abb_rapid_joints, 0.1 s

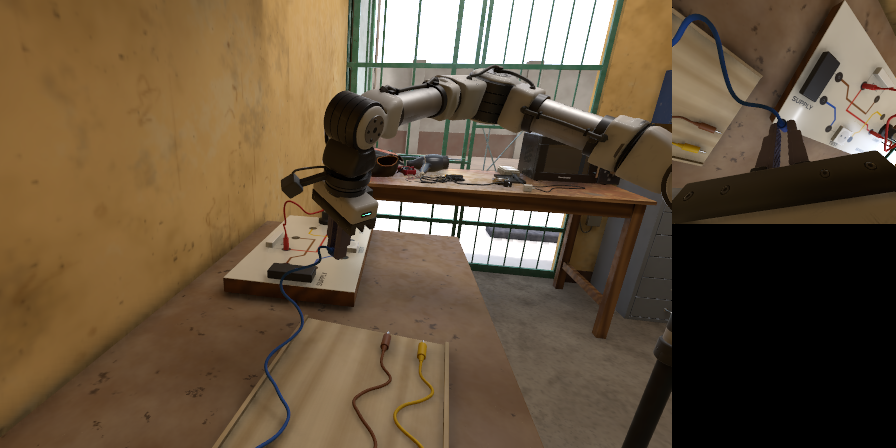R joints 34 109 -96 100 92 -92 14, 767 81 131, 16 -28 -94, 76 -58 31, 11. Torso joints 595. Base. Camera 610 628 360, 27 -91 -31, -96 -29 3
MoveAbsJ [34.1,108.7,-96.0,100.4,91.8,-91.9,13.6], vmax, fine, tool0;
g_MoveTo 10.9;
Set_torso [594.8];
Set_base [0.0,0.0,0.0];

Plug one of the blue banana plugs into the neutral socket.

MoveAbsJ [39.8,108.5,-93.2,102.3,90.2,-87.2,17.6], vmax, fine, tool0;
g_MoveTo 0.0;
Set_base [-0.1,0.0,0.0];
